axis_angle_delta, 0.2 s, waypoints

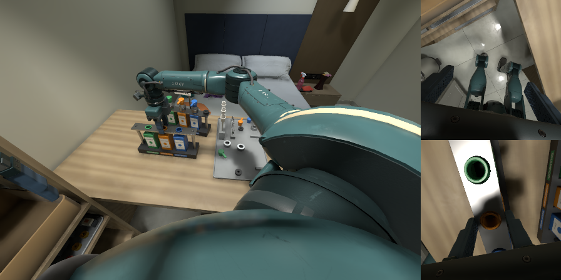R 567 -249 148, 0 1 -100, 61 -79 -1, 43. L 334 112 331, 0 0 -100, 0 -100 0, 110. Base. Head -45 45. Camera 87 -58 544, 50 -50 -71, -71 -71 0

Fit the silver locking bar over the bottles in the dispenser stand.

right position: -0.1 -0.1 -0.1; rotation: -0.30 0.20 -0.93 0.1; gripper: 3.3
left position: 0.0 0.0 0.0
base: 0.0 0.0 0.0
head: 0.1 0.0
